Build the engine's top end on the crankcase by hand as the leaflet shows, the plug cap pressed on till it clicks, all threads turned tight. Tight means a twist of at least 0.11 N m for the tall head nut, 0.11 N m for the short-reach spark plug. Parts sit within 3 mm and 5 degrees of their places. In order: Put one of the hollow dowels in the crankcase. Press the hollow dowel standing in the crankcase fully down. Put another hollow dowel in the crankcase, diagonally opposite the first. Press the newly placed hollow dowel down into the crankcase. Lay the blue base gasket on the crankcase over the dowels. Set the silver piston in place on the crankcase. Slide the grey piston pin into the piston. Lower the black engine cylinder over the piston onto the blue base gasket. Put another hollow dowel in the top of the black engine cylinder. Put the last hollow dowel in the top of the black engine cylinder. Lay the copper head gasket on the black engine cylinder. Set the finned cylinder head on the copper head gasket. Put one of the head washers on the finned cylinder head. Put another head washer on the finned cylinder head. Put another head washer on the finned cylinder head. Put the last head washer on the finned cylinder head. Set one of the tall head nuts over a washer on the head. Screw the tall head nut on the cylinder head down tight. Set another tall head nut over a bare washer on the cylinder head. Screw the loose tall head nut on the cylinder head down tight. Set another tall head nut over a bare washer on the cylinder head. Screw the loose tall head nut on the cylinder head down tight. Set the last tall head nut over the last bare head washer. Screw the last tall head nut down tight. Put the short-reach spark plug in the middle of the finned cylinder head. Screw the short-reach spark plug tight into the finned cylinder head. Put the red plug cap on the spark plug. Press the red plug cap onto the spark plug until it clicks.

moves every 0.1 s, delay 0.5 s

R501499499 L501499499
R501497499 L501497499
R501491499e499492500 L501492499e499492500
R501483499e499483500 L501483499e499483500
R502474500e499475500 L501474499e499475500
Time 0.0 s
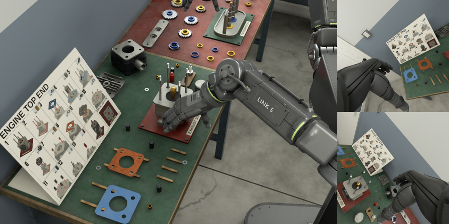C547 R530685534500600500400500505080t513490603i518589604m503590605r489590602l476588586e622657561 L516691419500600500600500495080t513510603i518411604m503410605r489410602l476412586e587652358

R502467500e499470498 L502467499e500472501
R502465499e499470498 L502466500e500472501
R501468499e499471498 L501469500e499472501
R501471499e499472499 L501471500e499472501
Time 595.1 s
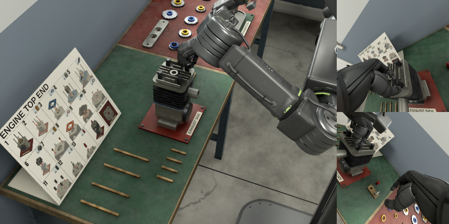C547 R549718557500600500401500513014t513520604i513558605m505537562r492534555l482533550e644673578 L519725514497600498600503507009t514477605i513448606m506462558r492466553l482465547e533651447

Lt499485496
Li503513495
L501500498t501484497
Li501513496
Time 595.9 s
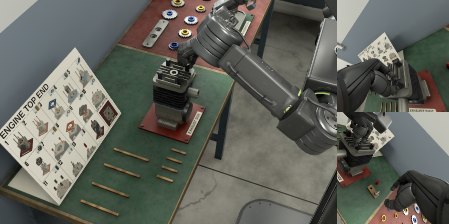C547 R549718557500600499401500513014t513520604i513558605m505537562r492534555l482533550e644673578 L519725514497600499600503507003t509474605i517454606m506462558r492466553l482465547e533651447

Lt498503500i501496500
Lt504505500i497493500
Lt510506500i493492500
Lt511504500i491494499
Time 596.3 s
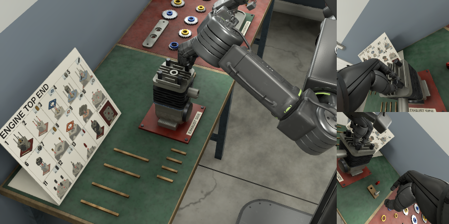C547 R549718557500600500401500513014t513520604i513558605m505537562r492534555l482533550e644673578 L519725514497600499600503507000t505471605i522455606m506462558r492466553l482465547e533651447

Lt508500499i494499499
Lt504493498i498506498
Lt502487497i501513497
Lt501485497i502514497
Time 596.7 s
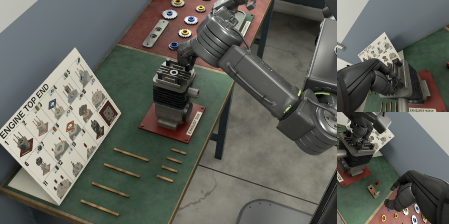C547 R549718557500600500401500513014t513520604i513558605m505537562r492534555l482533550e644673578 L519725514497600498600503507004t503474605i522453607m506462558r492466553l482465547e533651447

Lt498487497
Li502513496
Lt498487496i502513495
Lt499486496
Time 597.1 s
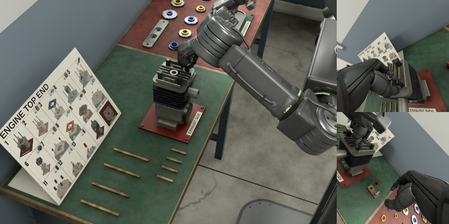C547 R549718557500600500401500513014t513520604i513558605m505537562r492534555l482533550e644673578 L519725514497600498600503507007t514476604i514450605m506462558r492466553l482465547e533651447

Lt500485497i502513495
hold
Lt501485497i500513495
Lt503485497
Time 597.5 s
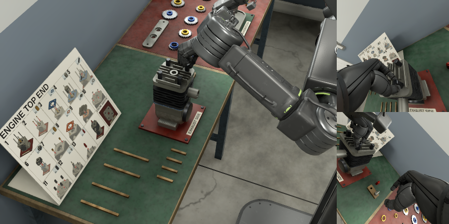C547 R549718557500600500401500513014t513520604i513558605m505537562r492534555l482533550e644673578 L519725514497600499600503507004t512474605i515452606m506462558r492466553l482465547e533651447

L500500498i498513496
Lt496499500i504501500
Lt494501499i506499499
Li504498499
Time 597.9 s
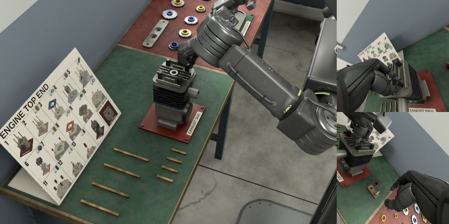C547 R549718557500600500401500513014t513520604i513558605m505537562r492534555l482533550e644673578 L519725514497600499600503507002t508473605i518454606m506462558r492466553l482465547e533651447

Lt501504500i499495500
Lt507506500i493494500
Lt511505500i490495500
Lt510502500i492499500
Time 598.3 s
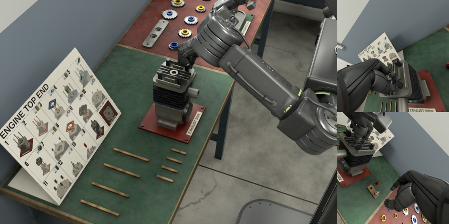C547 R550718557500600499401500513014t513520604i513558605m505537562r492534555l482533550e644673578 L519725514497600499600503507001t506472605i520454607m506462558r492466553l482465547e533651447

Lt506496499i497504499
Lt502489498i500511498
Lt501485497i502514497
Lt498486497i502513497
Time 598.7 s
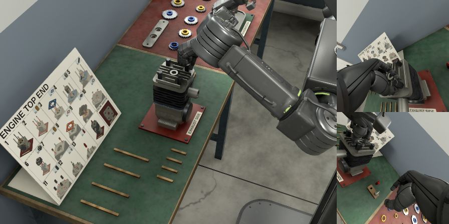C547 R549718557500600500401500513014t513520604i513558605m505537562r492534555l482533550e644673578 L519725514497600498600503507006t505475605i521450606m506462558r492466553l482465547e533651447

Li502513495
Lt498486496i502513495
Lt499485496i502513495
hold
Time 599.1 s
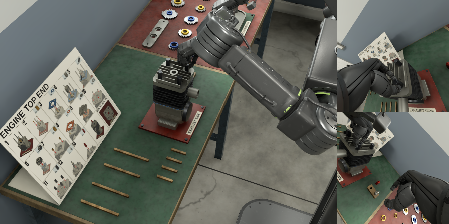C547 R549718557500600500401500513014t513520604i513558605m505537562r492534555l482533550e644673578 L519725514497600498600503507007t514476605i514451605m506462558r492466553l482465547e533651447

Lt501484496i502513495
Li502513496
Lt502484497
Li500513495
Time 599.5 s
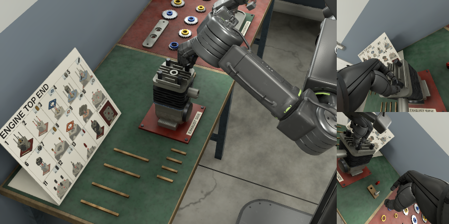C547 R549718557500600499401500513014t513520604i513558605m505537562r492534555l482533550e644673578 L519725514497600499600503507005t511475605i514453606m506462558r492466553l482465547e533651447

Lt497498500i503502500
Lt495500500i504499500
Lt496502500i504498500
Lt500503499i501497499
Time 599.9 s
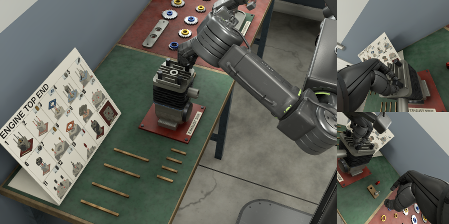C547 R549718557500600499401500513014t513520604i513558605m505537562r492534555l482533550e644673578 L519725514497600499600503507002t507473605i518453606m506462558r492466553l482465547e533651447

Lt505505500i496493500
Lt510506500i491493500
Lt511504500i491495500
Lt507499499i494501499
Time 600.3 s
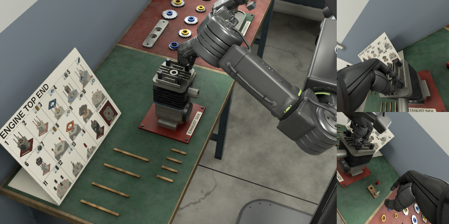C547 R549718557500600500401500513014t513520604i513558605m505537562r492534555l482533550e644673578 L519725514497600499600503507001t503472605i522454607m506462558r492466553l482465547e533651447

Lt503492498i498508498
Lt501486497i501514497
Lt498486497i502514496
hold
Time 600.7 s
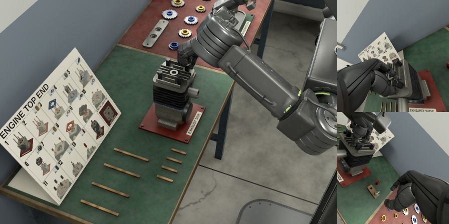C547 R549718557500600500401500513014t513520604i513558605m505537562r492534555l482533550e644673578 L519725514497600498600503507008t507476605i519449606m506462558r492466553l482465547e533651447

Lt498486496
Li503513495
Lt500485496
Lt500484496
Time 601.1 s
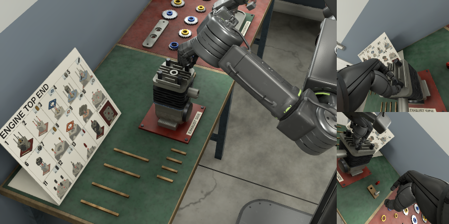C547 R549718557500600500401500513014t513520604i513558605m505537562r492534555l482533550e644673578 L519725514497600498600503507006t514476604i513452606m506462558r492466553l482465547e533651447

Lt501484497
Li501513496
hold
Lt497497500i504503500
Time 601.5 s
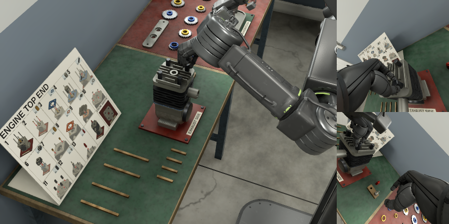C547 R549718557500600499401500513014t513520604i513558605m505537562r492534555l482533550e644673578 L519725514497600499600503507005t510475605i514453606m506462558r492466553l482465547e533651447

Lt496499500i504501500
Lt495501499i505499499
Lt498502499i503498499
Lt503504500i498495500
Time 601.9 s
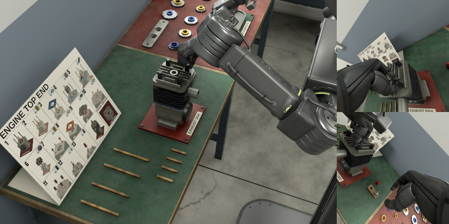C547 R549718557500600499401500513014t513520604i513558605m505537562r492534555l482533550e644673578 L519725514497600499600503507002t507473605i517453606m506462558r492466553l482465547e533651447

Lt508506500i492494500
Lt511505500i489495500
Lt509501500i493499500
Lt505495499i497505499
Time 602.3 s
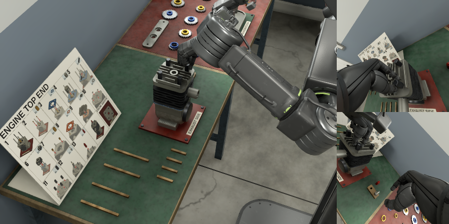C547 R549718557500600500401500513014t513520604i513558605m505537562r492534555l482533550e644673578 L519725514497600499600503507001t503472605i523454606m506462558r492466553l482465547e533651447

Lt502488498i501512498
Lt501485496i502515496
Lt498486497
hold
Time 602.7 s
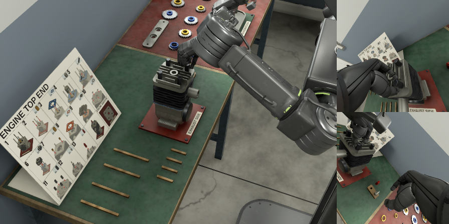C547 R549718557500600499401500513014t513520604i513558605m505537562r492534555l482533550e644673578 L519725514497600498600503507009t509477605i516448606m506462558r492466553l482465547e533651447

Lt498486496i503513495
Lt500486496i503513495
Lt501486496
Lt502486497i501513495
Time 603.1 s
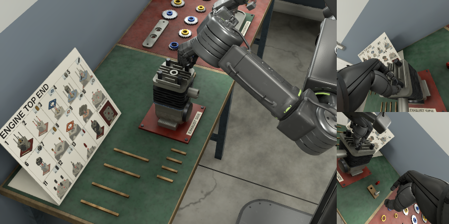C547 R549718557500600500401500513014t513520604i513558605m505537562r492534555l482533550e644673578 L519725514497600498600503507006t514476605i513451606m506462558r492466553l482465547e533651447

Lt503486498i501513496
Li501513496
Lt505487498
L501500499t499500500i504502499
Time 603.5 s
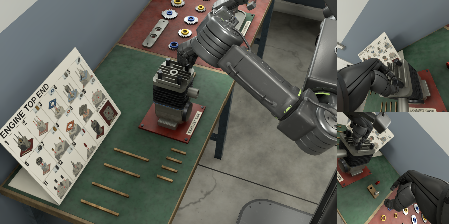C547 R549718557500600500401500513014t513520604i513558605m505537562r492534555l482533550e644673578 L519725514497600498600503507003t508473604i515453606m506462558r492466553l482465547e533651447

Lt497503500i506499499
Lt497504500
L501500499t501505500i500497500
Lt506506500i494495500
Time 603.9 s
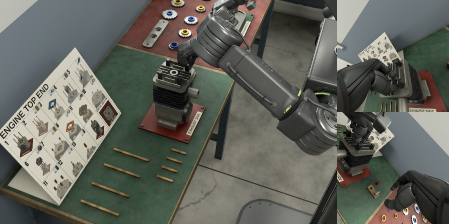C547 R549718557500600500401500513014t513520604i513558605m505537562r492534555l482533550e644673578 L519725514497600499600503507000t505470604i518454606m506462558r492466553l482465547e533651447

Lt511506500i490495500
Lt510504500i490496500
Lt506498500i495502500
Lt502491498i499510498
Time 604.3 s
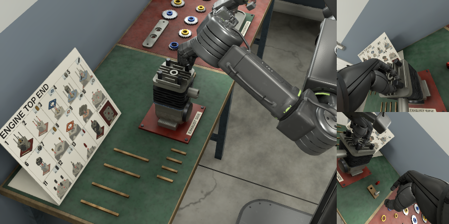C547 R549718557500600499401500513014t513520604i513558605m505537562r492534555l482533550e644673578 L519725514497600499600503507001t502471604i524453606m506462558r492466553l482465547e533651447

Lt501486497i502515497
Lt498487497i502513496
Lt498487497
Li502513496
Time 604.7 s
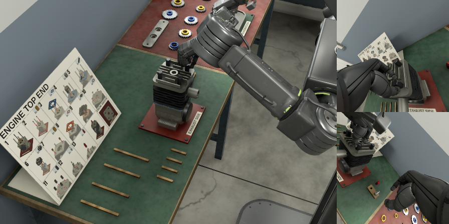C547 R549718557500600500401500513014t513520604i513558605m505537562r492534555l482533550e644673578 L519725514497600499600503507010t512478605i515448606m506462558r492466553l482465547e533651447

Lt499486496i503513495
hold
Lt499485496i503513495
hold
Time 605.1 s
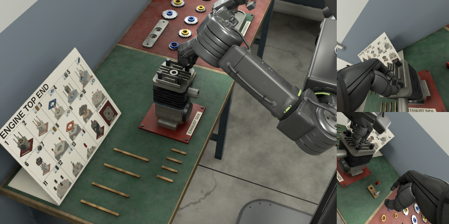C547 R549718557500600499401500513014t513520604i513558605m505537562r492534555l482533550e644673578 L519725514497600498600503507005t513474604i513452606m506462558r492466553l482465547e533651447

Lt500484497i500513496
Li499514495
Lt496497500i503503500
Lt495499499i505500499
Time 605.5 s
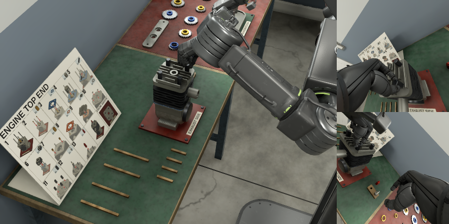C547 R549718557500600499401500513014t513520604i513558605m505537562r492534555l482533550e644673578 L519725514497600499600503507004t511474605i516453606m506462558r492466553l482465547e533651447

Lt495501499i504499499
Lt499503500i502497500
Lt504506500i497494500
Lt509506500i491494500
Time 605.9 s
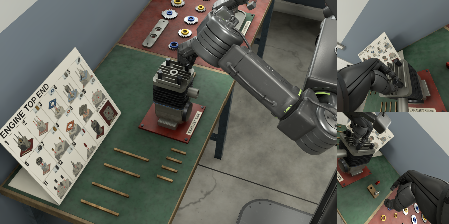C547 R549718557500600499401500513014t513520604i513558605m505537562r492534555l482533550e644673578 L519725514497600499600503507001t506472605i520454606m506462558r492466553l482465547e533651447

Lt511505500i490496500
Lt508500500i493500500
Lt504493499i498507499
Lt501487498i501513497
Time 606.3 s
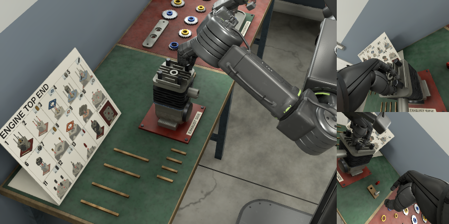C547 R549718557500600500401500513014t513520604i513558605m505537562r492534555l482533550e644673578 L519725514497600498600503507003t502473604i524452606m506462558r492466553l482465547e533651447

Lt501485497i502514496
Lt498487497i502513496
hold
Lt498487496
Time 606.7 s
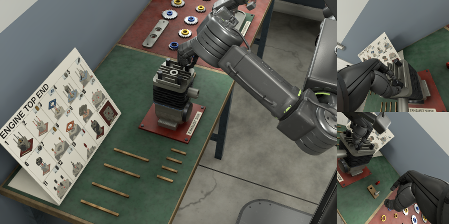C547 R549718557500600500401500513014t513520604i513558605m505537562r492534555l482533550e644673578 L519725514497600498600503507009t513477605i513448606m506462558r492466553l482465547e533651447

Lt498486496i503513495
Lt499485496
Li503513495
Lt501484497
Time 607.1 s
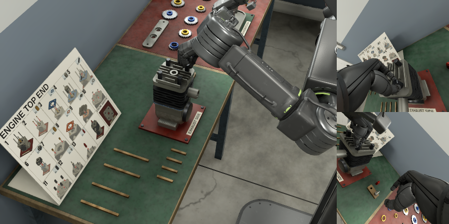C547 R549718557500600500401500513014t513520604i513558605m505537562r492534555l482533550e644673578 L519725514497600499600503507004t513474605i513452606m506462558r492466553l482465547e533651447

Li500513496
hold
Lt496499500i503501500
Lt494501499i505499499
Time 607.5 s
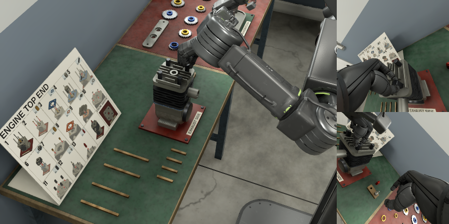C547 R549718557500600499401500513014t513520604i513558605m505537562r492534555l482533550e644673578 L519725514497600499600503507003t509474605i516453606m506462558r492466553l482465547e533651447

Lt496502499i504498499
Lt501504500i499495500
Lt507506500i493494500
Lt511505500i490495500
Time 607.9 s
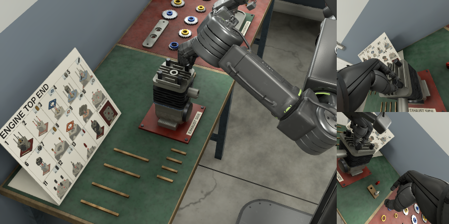C547 R550718557500600499401500513014t513520604i513558605m505537562r492534555l482533550e644673578 L519725514497600499600503507000t506471605i520454606m506462558r492466553l482465547e533651447

Lt510502500i492498500
Lt506496499i496504499
Lt502489498i500511498
Lt501485497i502514497
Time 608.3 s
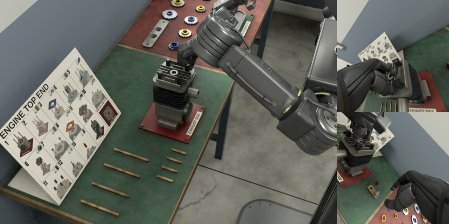C547 R549718557500600500401500513014t513520604i513558605m505537562r492534555l482533550e644673578 L519725514497600499600503507005t503474605i523451606m506462558r492466553l482465547e533651447

Lt498486497i502513497
Li502513496
Lt498486496i502513495
hold
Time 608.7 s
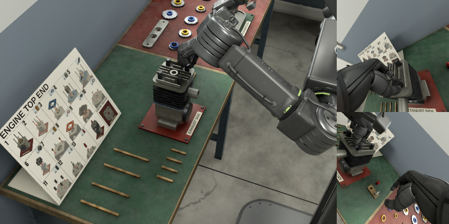C547 R549718557500600500401500513014t513520604i513558605m505537562r492534555l482533550e644673578 L519725514497600498600503507007t514476605i513450605m506462558r492466553l482465547e533651447

Lt500485496i503513495
Lt500484496
hold
Lt501485497i500513496
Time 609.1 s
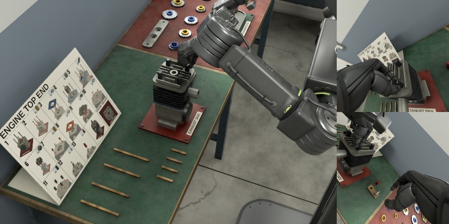C547 R549718557500600499401500513014t513520604i513558605m505537562r492534555l482533550e644673578 L519725514497600499600503507005t512475605i514452606m506462558r492466553l482465547e533651447

hold
Lt497497500i504502500
Lt495500499i506500499
Lt495501499i505499499
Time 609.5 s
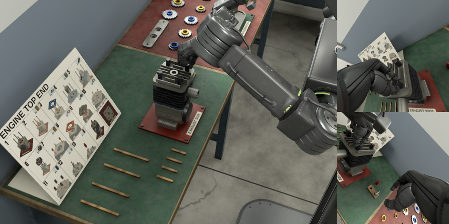C547 R549718557500600500401500513014t513520604i513558605m505537562r492534555l482533550e644673578 L519725514497600499600503507003t509473605i517453606m506462558r492466553l482465547e533651447

Lt499503499i501496499
Lt504505500i495494500
Lt510505500i491494500
Lt511504500i491496500
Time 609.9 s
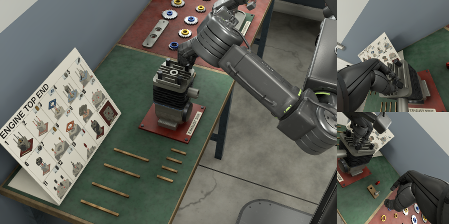C547 R549718557500600499401500513014t513520604i513558605m505537562r492534555l482533550e644673578 L519725514497600499600503507001t505472605i521454607m506462558r492466553l482465547e533651447

Lt507499500i494502500
Lt503492499i498508499
Lt501486497i501514497
Lt498486497i502514496
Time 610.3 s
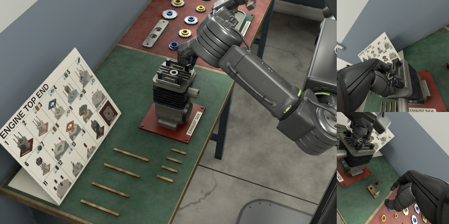C547 R549718557500600500401500513014t513520604i513558605m505537562r492534555l482533550e644673578 L519725514497600498600503507007t505476604i521450606m506462558r492466553l482465547e533651447

hold
L500500499t499486497
Li503513495
Lt501486496
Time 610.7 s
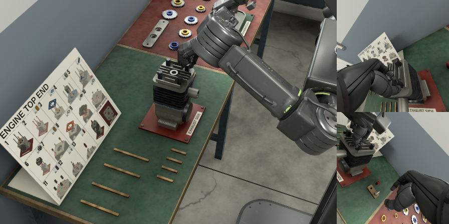C547 R549718557500600500401500513014t513520604i513558605m505537562r492534555l482533550e644673578 L519725514497600498600503507007t513476605i513451606m506462558r492466553l482465547e533651447

hold
Lt503486497i502513496
Lt504486497
hold
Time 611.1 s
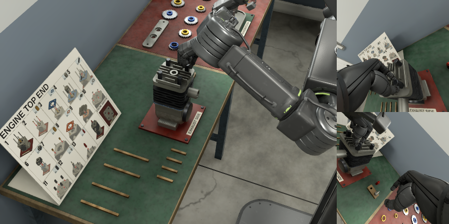C547 R549718557500600500401500513014t513520604i513558605m505537562r492534555l482533550e644673578 L519725514497600499600503507003t509474605i513453606m506462558r492466553l482465547e533651447

Lt499499501i502502500
Lt498502501i504500500
Lt497504500i505499499
Lt499504500i502498499
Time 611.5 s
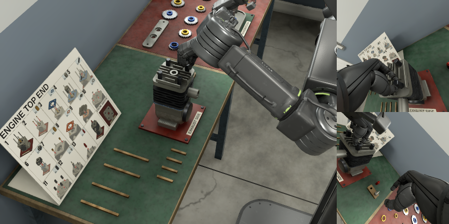C547 R549718557500600500401500513014t513520604i513558605m505537562r492534555l482533550e644673578 L519725514497600498600503507001t506471604i517454606m506462558r492466553l482465547e533651447

Lt503506500i498494499
Lt508506500i493492499
Lt511505500i490494499
Lt509501500i493498500
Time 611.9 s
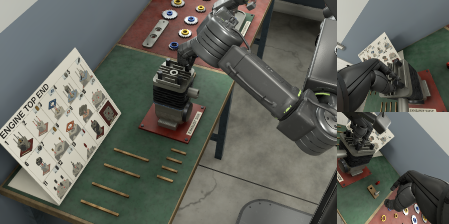C547 R549718557500600500401500513014t513520604i513558605m505537562r492534555l482533550e644673578 L519725514497600499600503507000t502470605i522454607m506462558r492466553l482465547e533651447

Lt505495499i497505499
Lt502488498i501512498
Lt501485497i502514497
Lt498487497i502513496
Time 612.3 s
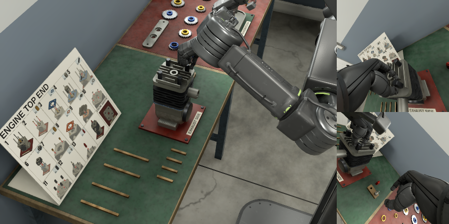C547 R549718557500600500401500513014t513520604i513558605m505537562r492534555l482533550e644673578 L519725514497600499600503507008t507477605i518450606m506462558r492466553l482465547e533651447

hold
Lt498487496
Lt499486496i503513495
Lt499485496
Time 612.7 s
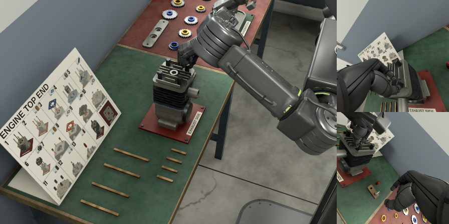C547 R549718557500600500401500513014t513520604i513558605m505537562r492534555l482533550e644673578 L519725514497600498600503507005t513475604i514452606m506462558r492466553l482465547e533651447

hold
Lt500484497i500513495
hold
hold
Lt496498499i504502500
